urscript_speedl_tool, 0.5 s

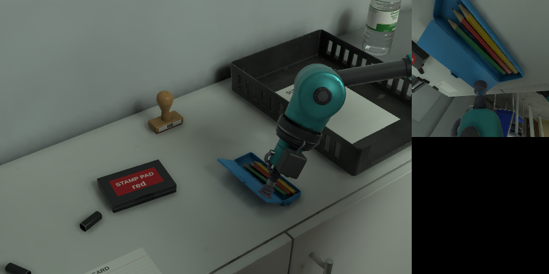R 98 639 695, -41 86 -30, 90 44 4, 0. Camera 667, 1 60 80, 100 -1 0

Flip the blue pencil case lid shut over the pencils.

speedl(in_tool([0.007, -0.021, 0.000, 0.23, 0.08, 0.29]), a=5)
rq_move(255)
